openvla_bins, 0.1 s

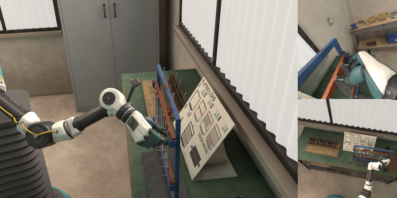R 58 127 972, 83 44 33, 10 48 -87, 16, tips 14 25 124, 15 68 125, 7 43 69, -10 42 61, -22 40 56. Base. Camera 1681, -3 -87 -49

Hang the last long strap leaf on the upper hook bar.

120 128 126 128 128 128 44 128 128 128 128 129 128 128 128 128 128 128 128 128 128 128 128 128 128
